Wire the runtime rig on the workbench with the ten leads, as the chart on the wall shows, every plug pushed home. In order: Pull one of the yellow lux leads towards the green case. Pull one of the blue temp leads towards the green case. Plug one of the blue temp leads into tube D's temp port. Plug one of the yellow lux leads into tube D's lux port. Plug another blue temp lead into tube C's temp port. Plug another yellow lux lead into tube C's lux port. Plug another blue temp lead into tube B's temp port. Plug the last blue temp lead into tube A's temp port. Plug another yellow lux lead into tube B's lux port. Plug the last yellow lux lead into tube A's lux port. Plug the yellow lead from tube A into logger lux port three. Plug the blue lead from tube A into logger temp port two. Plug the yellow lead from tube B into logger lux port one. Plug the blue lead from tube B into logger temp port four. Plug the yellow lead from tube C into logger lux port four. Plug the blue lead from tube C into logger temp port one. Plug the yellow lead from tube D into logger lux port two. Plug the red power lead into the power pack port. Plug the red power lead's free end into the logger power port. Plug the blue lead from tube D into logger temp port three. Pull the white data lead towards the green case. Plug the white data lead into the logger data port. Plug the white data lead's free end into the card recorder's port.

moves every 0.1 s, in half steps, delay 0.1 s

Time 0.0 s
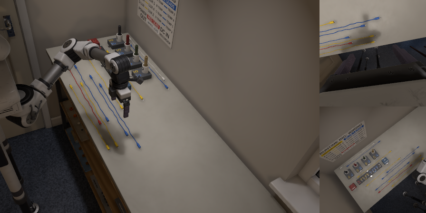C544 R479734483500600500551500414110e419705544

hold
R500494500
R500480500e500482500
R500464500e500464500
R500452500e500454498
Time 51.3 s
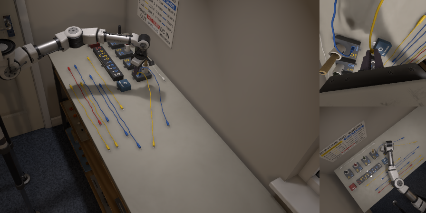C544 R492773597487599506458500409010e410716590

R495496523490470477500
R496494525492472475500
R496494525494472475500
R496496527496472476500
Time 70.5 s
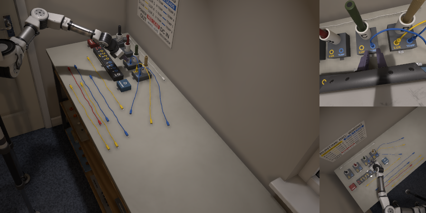C544 R475780641551579533555499416021e357709620

R462486490489528522500e484490500
R461494498490528524500e490500502
R464498502490526524500e494504501
R464502503490526524500e502508502
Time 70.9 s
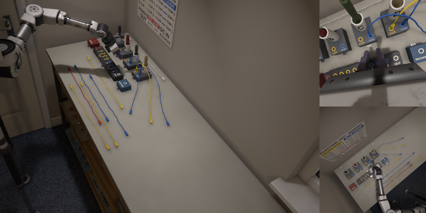C544 R466776638543589517537500407021e352706620

R466504505492528526500e510508500
R466504505494528525500
R468502505496526525500
R470502505498526525500
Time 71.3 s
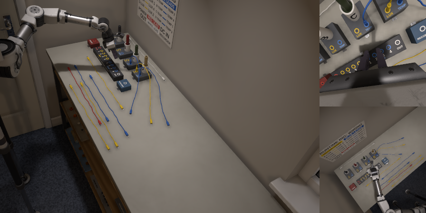C544 R458777639528596504518499402021e353708620

R472502504500526524500
R473504506500526526500
R473504508500526526500
R473504508502526526500
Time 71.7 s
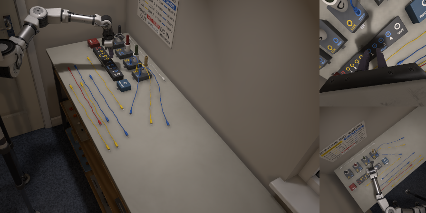C544 R452777640510600499498500400021e359708619

R473504506504526526500e529488490
R475502506506526525500
R475502508506526525500
R475504508508526523500
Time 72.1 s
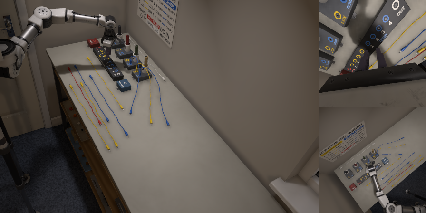C544 R446778642491600502478500402021e365706617

R473506506510526523500
R473504506510526523500
R475504506510526523500
R475504508512526523500e515484492
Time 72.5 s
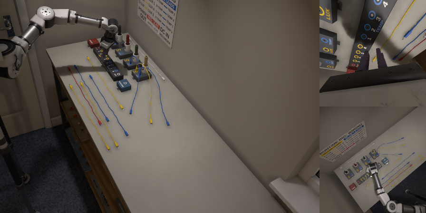C544 R440779644475596511459500409021e368705616

R475506508514528522500
R475506506514526522500
R473506506515526520500
R471506507517526520500
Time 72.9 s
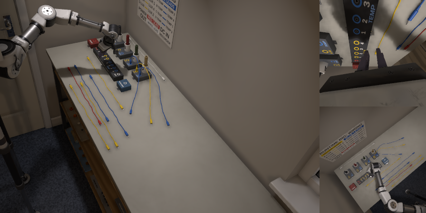C544 R435780645463589526441500419021e370702614

R469508507517526520500
R471510509517526518500
R469512509517526516500e483504507
R465514509519526515500e479506509
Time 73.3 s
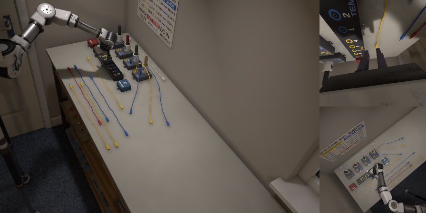C544 R428781647459579545426500432021e369699614

R461518512521526515500
R460522514520524513500e477504508
R462530516513516508500e470524515
R468534517505506503500e474526514
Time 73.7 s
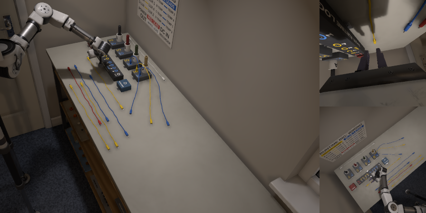C544 R420785649461566564415501448021e364700616

R481522511500502502500e487516508
R494508503
hold
R500500500
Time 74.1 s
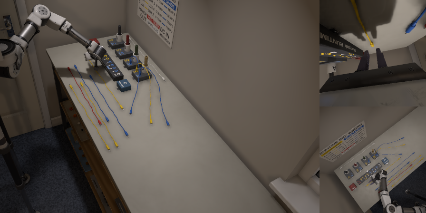C544 R416790652462564567413500451021e361704618

R499502504
R489514522500498500500
R480528540
R478534542
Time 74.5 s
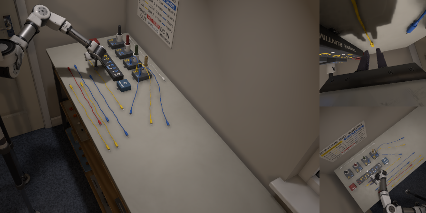C544 R415791654462564566413500450021e360705618

R483532531
R491526518
R497518509
R499510504
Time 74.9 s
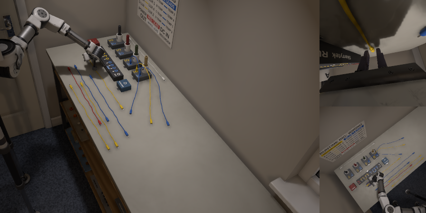C544 R411798661462564566413500450021e358710620

hold
hold
R500502500500500500479
hold
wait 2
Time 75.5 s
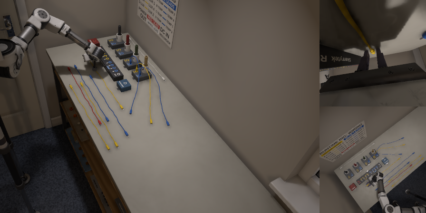C544 R411799661462564566413500450021e358711620

hold
hold
hold
hold
R502478500
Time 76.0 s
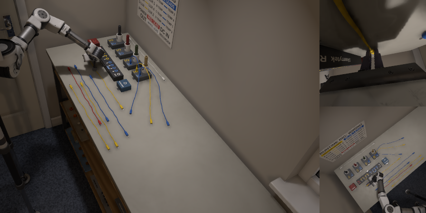C544 R411799661462564566413500450010e358711620

R504454499500498498500e495468495
R510440500491488493500e495464493
R516440500482478489500
R522448499480474487500
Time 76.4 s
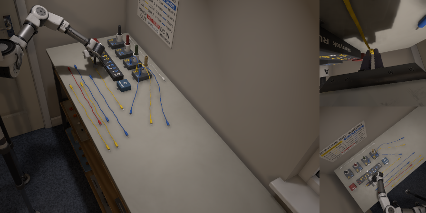C544 R412791661461567563415500447010e357705619

R524456498481472485500
R526464496481472483500
R528470496481472483500
R528476498483474480500
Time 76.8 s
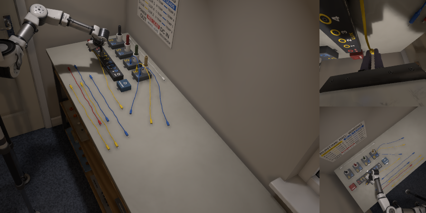C544 R417781660458580544428500431010e358704618

R530480497485474480500
R530482495485472480500e512504498
R530484495486472478500
R530486497488472477500
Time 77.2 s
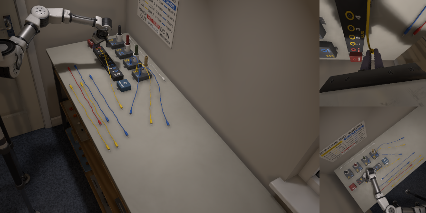C544 R424776659463590525444500417010e360706618

R530488497488474477500
R532490495488474476500
R532492495490472475500
R530494495492472475500
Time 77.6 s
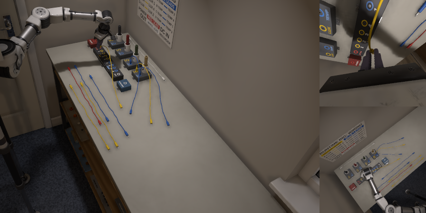C544 R430773659476597510462500407010e361709619

R530494495494474475500
R532494495494474475500e486504504
R534496495494472475500
R534496495498472474500
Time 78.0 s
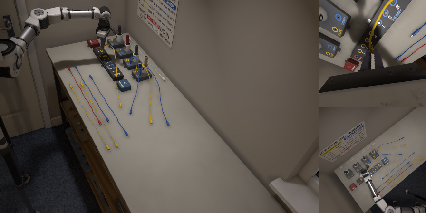C544 R437772657493600501482500402010e358711620

R534498495498472474500
R534498495500474474500
R534498495500474474500
R536500495502472475500e478502503
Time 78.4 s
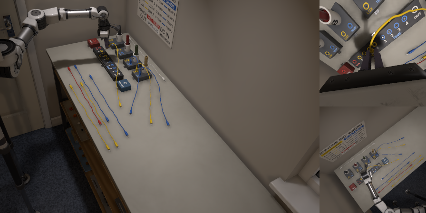C544 R445771656513599501503500400010e354713621

R538500494504472475500
R538500494506474475500
R538500496506474475500
R540500496506472475500
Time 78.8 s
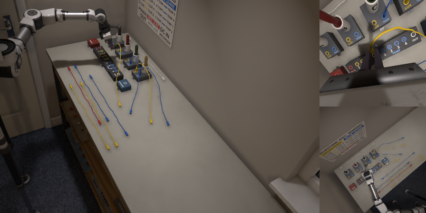C544 R453771655530595508524500403010e349714621

R542500496508472474500
R546502495510474476500
R550506496512474476500e512494498
R554510498513472478500
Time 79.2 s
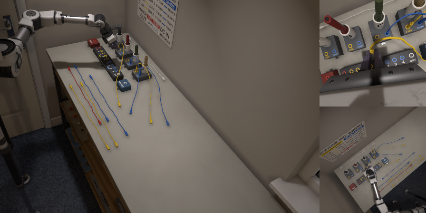C544 R462772654544587521543500410010e348715622

R557516499513474480500
R549534505510482484500
R536548511507490491500
R520546509
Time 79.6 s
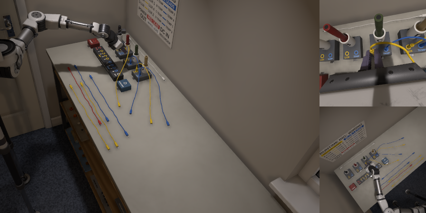C544 R474776654551578537559500419010e354717621

R509532503500498500500e510514498
R500516500e506500499
hold
hold
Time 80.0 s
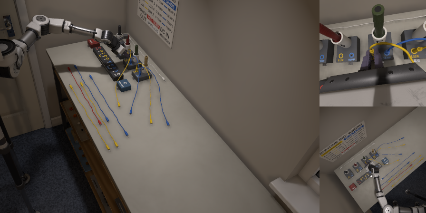C544 R476783655551577539560500420010e358721621

hold
R502506500
R502512502
R502514500
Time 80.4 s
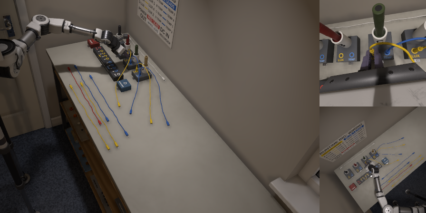C544 R476784655551577539560500420010e358721621

R500510500
R500508498
R500508500
R500510500
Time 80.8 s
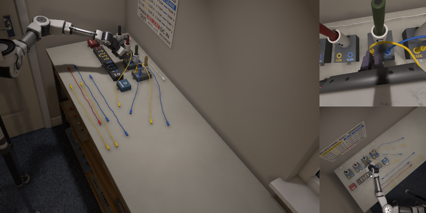C544 R476786655551577539560500420010e358722621

R500510500
hold
hold
R500504500500500500500
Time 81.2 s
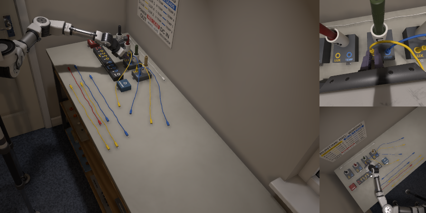C544 R477787655551577539560500420010e358723621

hold
hold
R500514500
R498524500
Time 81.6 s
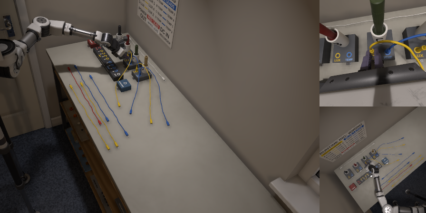C544 R477787655552576539560500420010e358723621

R498528500
R498530500
hold
R500520500499498504500
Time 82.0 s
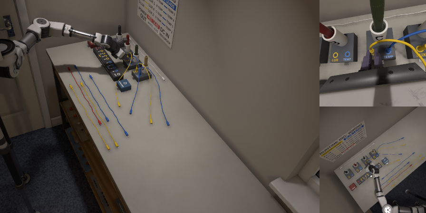C544 R476790655553575539560499420008e358725621

R498508500
R498502500
R500498500
R500494502
